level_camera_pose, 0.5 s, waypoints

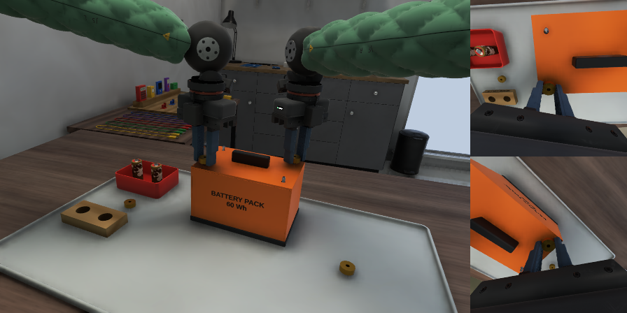R 138 234 590, 0 100 -1, 84 0 54, 25. L -50 235 564, -1 100 0, 79 1 -61, 23. Camera 389, 2 38 92, 100 -5 0
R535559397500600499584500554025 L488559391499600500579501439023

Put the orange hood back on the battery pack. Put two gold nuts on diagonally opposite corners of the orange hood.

R535559398499600500585501447014 L488559391500600500479500402014
